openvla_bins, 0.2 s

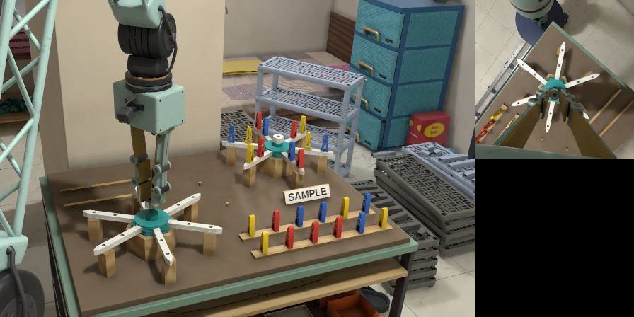R -183 73 1210, -5 89 45, -80 -30 51, 27. Base. Camera 1538, 5 -89 -45

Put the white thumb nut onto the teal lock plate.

128 131 130 128 128 128 0 128 128 128
